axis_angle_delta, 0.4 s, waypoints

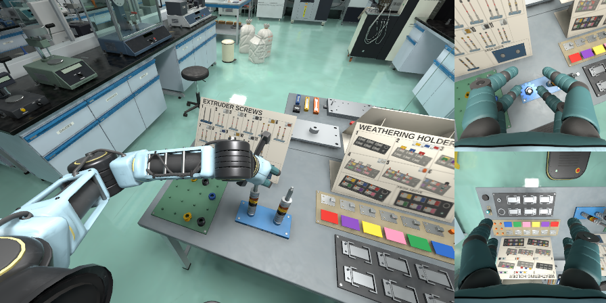R 359 -427 432, 0 0 -100, 0 100 0, 112, tips 19 -66 131, 19 66 131, -19 66 131, -19 -66 131. L 477 40 261, 60 -22 -77, -34 -94 0, 36, tips 19 26 131, 19 -26 131, -19 -22 134, -19 18 133. Base. Head 19 46. Camera 129 24 687, 66 23 -72, 32 -95 0

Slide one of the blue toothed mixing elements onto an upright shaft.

right position: 0.0 0.0 0.0
left position: -0.1 0.1 -2.4; rotation: -0.09 -0.01 1.00 4.2; gripper: 3.7; thumb: 0.0 0.0 0.0; index: 0.0 0.0 0.0; middle: 0.0 1.1 -0.3; ring: 0.0 -1.2 -0.4
base: 0.0 0.0 0.0
